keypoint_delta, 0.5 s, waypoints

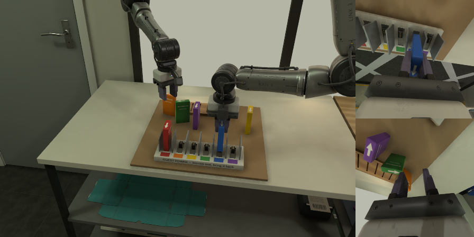R -42 531 999, 0 100 0, -82 0 -57, 37. L 139 555 814, 0 100 0, 99 0 -17, 19. Base. Camera 692, -1 54 84, 100 1 0

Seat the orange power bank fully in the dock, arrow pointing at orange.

R500523597480500519522501482 L500501500482501503518501497 B500500500
